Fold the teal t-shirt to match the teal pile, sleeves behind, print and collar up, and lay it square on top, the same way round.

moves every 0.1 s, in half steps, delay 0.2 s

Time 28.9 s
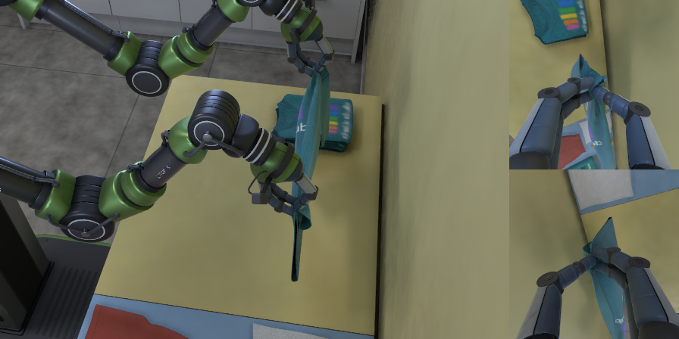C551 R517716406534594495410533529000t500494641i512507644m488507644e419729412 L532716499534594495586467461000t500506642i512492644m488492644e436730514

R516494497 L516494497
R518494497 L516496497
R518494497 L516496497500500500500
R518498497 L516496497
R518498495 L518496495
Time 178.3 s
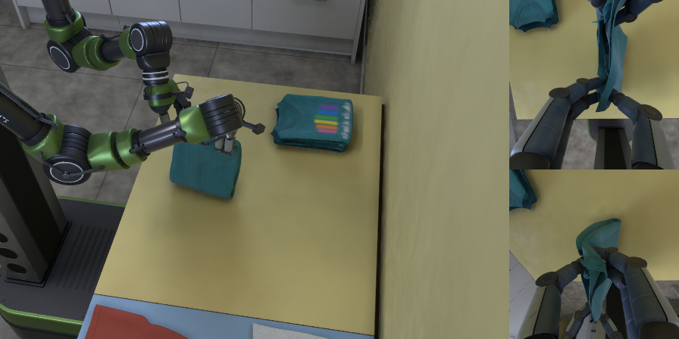C551 R482767487493598519473516405000t500489644i512505645m488504646e399740455 L456763500538592505467518407000t500520643i512503645m488505644e377751557

R522482447514526493500 L539478471518530489500
R522486449512526492500 L539482475518530489500
R520488451512528490500 L541484478518532489500
R520490453510528490500 L541486480516532489500
R518490455510530490500t500522488 L541488482516532489500
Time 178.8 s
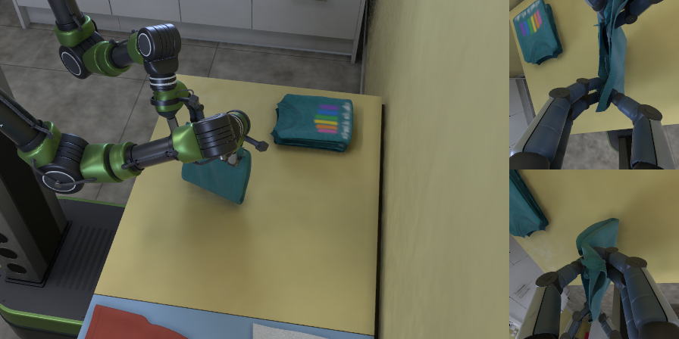C551 R488763475504595530457528414000t500489644i512505645m488504646e396741449 L465758494548588507449534421000t500520643i512502645m488505644e389748548

R516492457508530490500 L541490482514534489500
R516492459508532490500 L543490482515534487500
R518492459506532488500 L545490482513534486500
R516494461506532488500 L545492482513534486500
R518492461504530488500 L547490482513532486500
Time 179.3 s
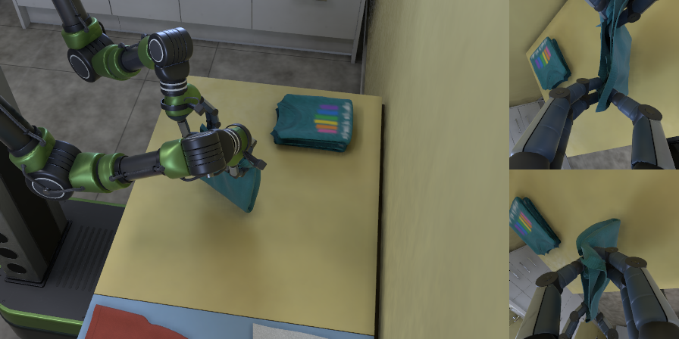C551 R492762467516593534443536427000t500489644i512505645m488504646e392743447 L474756490556583505437546437000t500520643i512502645m488505644e394747544

R515492463504530490500 L545490482511532486500
R517490465504528490500 L547488480509532486500
R517488465502528490500 L547488478508532488500
R519488465502528490500 L549486478508530488500
R519488467502528490500 L549486478508530488500
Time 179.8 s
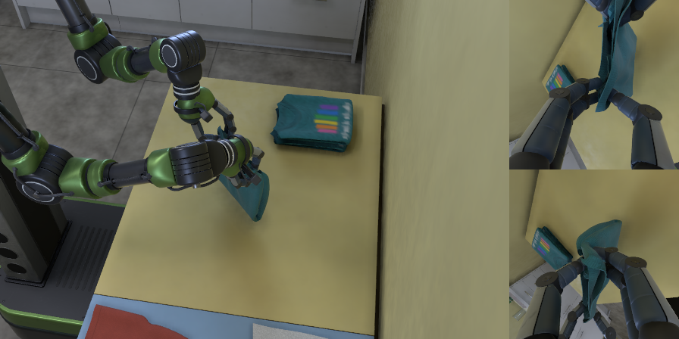C551 R497760458531590532431544443000t500490644i512505645m488504646e387745446 L485754485564577496429557459000t500520643i512502645m488505644e401744539

R519486467500526490500 L549484476506528488500
R519486467500526490500 L549484476506528488500
R519486469500526490500 L549484476506526488500
R519486471500524492500 L549484474506526488500
R519484471498524492500 L547484474506524490500
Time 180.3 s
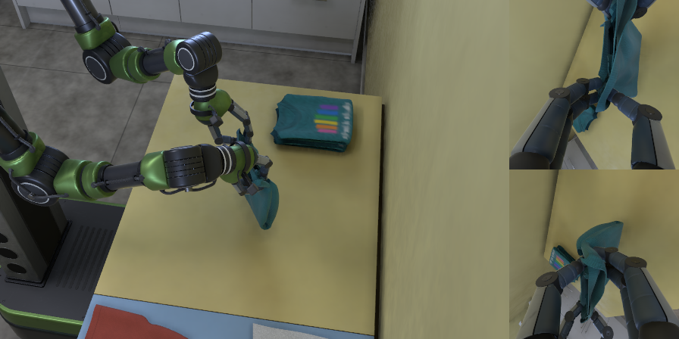C551 R501758451541587527425549456000t500490644i512505645m488504646e385746446 L495752480568572487427564476000t500520643i512502645m488505644e407741536

R519484473498524492500 L547484476506522490500
R519484475498522492500 L545484476506522490500
R519484477498522492500 L545484476504520490500
R521484477498520492500 L545482476504520492500
R521484479498520494500 L543484478504518492500
